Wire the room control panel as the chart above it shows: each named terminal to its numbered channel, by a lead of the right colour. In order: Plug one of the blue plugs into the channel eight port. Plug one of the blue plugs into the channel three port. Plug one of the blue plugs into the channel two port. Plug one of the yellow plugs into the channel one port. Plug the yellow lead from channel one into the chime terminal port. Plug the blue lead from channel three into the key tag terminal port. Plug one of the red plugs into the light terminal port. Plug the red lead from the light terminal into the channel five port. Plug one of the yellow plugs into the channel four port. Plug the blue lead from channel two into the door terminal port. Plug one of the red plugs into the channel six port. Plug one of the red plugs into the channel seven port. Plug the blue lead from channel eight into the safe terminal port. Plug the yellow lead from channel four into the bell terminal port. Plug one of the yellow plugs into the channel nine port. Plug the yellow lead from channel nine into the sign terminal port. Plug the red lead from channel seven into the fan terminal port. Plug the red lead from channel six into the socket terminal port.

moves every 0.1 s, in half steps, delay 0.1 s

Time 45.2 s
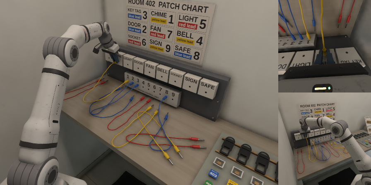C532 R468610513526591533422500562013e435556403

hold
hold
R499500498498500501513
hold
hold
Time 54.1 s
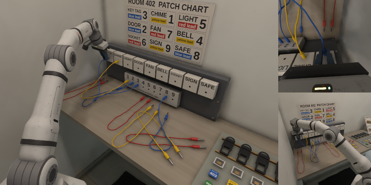C532 R451610523524592531421500562013e429566414

R518500519
R510498510
R500498497
R499498496
hold
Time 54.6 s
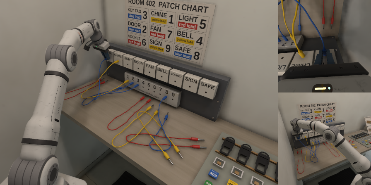C532 R452611525525591533421499562013e429566414

hold
R499498498500500500500
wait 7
R499498498500500500513
hold
hold
hold
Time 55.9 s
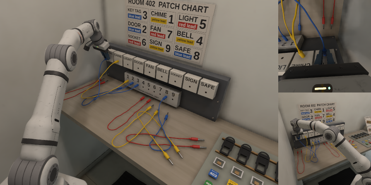C532 R452611525525591533421499562013e429566414

hold
hold
hold
R498486494
R492466486
R496454470
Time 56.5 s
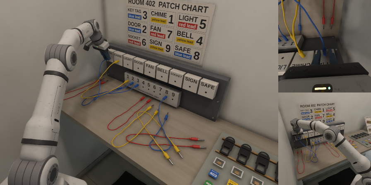C532 R452610525525591533421499562026e429565413

R509458457
R536474443
R560492428499500498500
R576506419
R579516416
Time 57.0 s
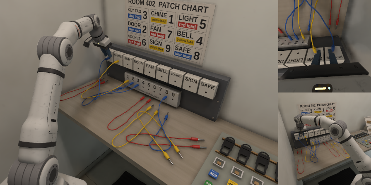C532 R458602513526591534421499562026e430554401

R577528420
R574542423
R572550424
R571554425
R569556426500498500500
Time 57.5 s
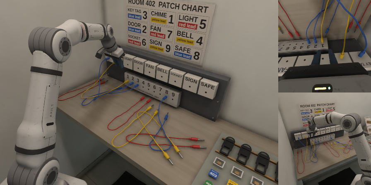C532 R477611492526591534421500562026e436544385

R569556426
R569556426
R569556426499500498500
R567558436
R561560445
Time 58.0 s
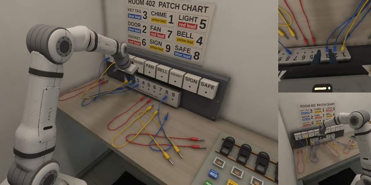C532 R495625474526590534421500561026e441540376

R546560468
R529552492
R514534504
R507514505
hold
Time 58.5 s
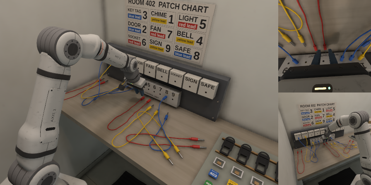C532 R505639467526591534421500561026e447543378

hold
hold
R502512506500498500500
R507524512
R512540518500498500500
R513544520
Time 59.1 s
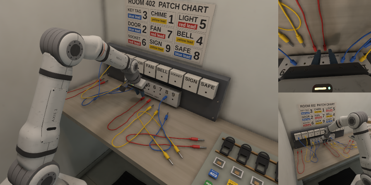C532 R506641468526591534420500560026e448544380

R511540517
R507528512
R505514506
hold
hold
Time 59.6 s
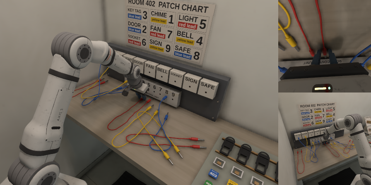C532 R508650472526590534420500560026e452548385

R499498498500500500474
hold
hold
hold
hold
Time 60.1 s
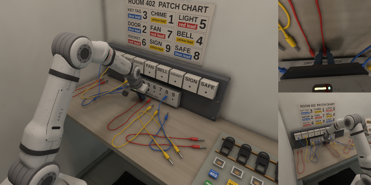C532 R509650472526590534420500560014e452548385

hold
R497498497
R489492486
R480478475
R471454474
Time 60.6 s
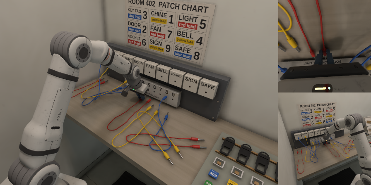C532 R507649470526590534420500560012e451547384

R466432486
R452418510
R440416533
R429418549500502500500
R425424553
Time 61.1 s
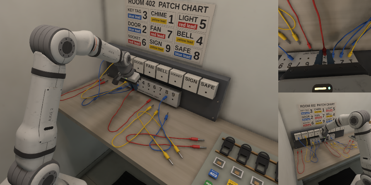C532 R495631472526590534420500560012e443541377

R421428556500502500500
R424430556
R437440556501502502500
R455450552
R483470549
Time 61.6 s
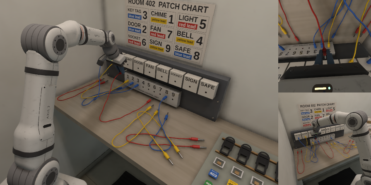C532 R477613486526590534421500562012e435541379

R507486543500500500500
R516498526
hold
hold
hold
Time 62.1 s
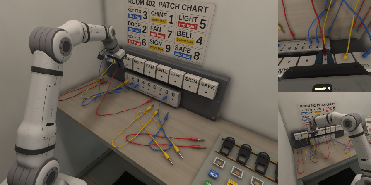C532 R478610493526591533421500562012e436544386

hold
R501498502
R504498505
R506498508
R508498509
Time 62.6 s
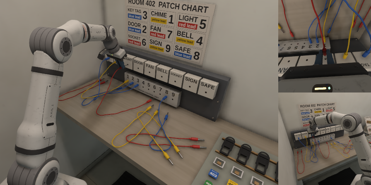C532 R478610494526591533421500562012e436544386

R508498509
R508500509
R508500509
R508500509
R508500509
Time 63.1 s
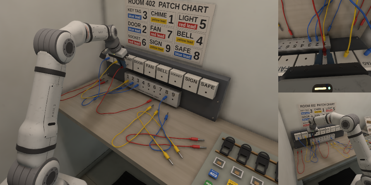C532 R480610496526591533421500562012e438546388

R508500509
R509500511
R510500512
R510500512
R510502512
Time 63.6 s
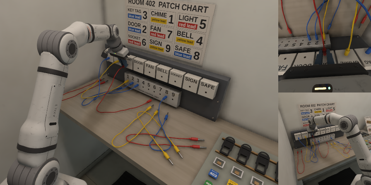C532 R482610498526591533421500562012e439548391

R511502514
R514502517
R515502519
R514502517
hold
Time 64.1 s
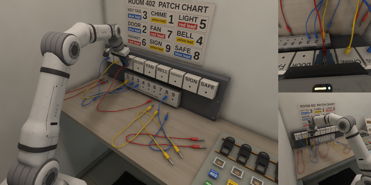C532 R483610500526591533421500562012e440550393

R504500505
R501500502
R499500498
R497500497
hold
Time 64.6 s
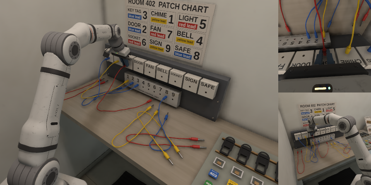C532 R484610500526590533421500562012e440549393

hold
R499498498500500500500
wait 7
R499498498500500500514
hold
hold
R500500500
hold
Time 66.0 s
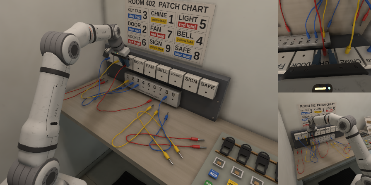C532 R483610500527590534421500562027e440549393

R496490495
R492472486
R491460476
R496460470500502500500
R513482462498504501500
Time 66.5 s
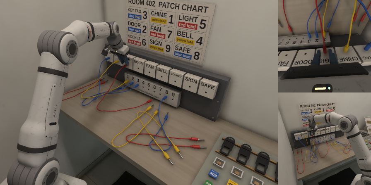C532 R482606498527590534421500562026e439547390

R531510449498506501500
R549536440500508500500
R555550435500508500500
R557558434500510500500
R556562432500510500500
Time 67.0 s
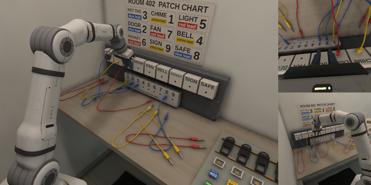C532 R490609485528590532425500566026e440543381

R554560433500510500500
R554558433500508500500
R555558435500508500500
R552556437500508500500
R543548448500508500500
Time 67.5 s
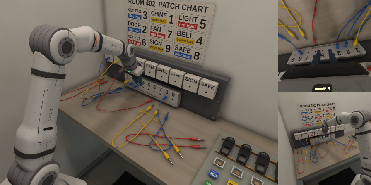C532 R505625468530590530430499572026e443541375

R531536462500506500500
R520520477
hold
hold
hold
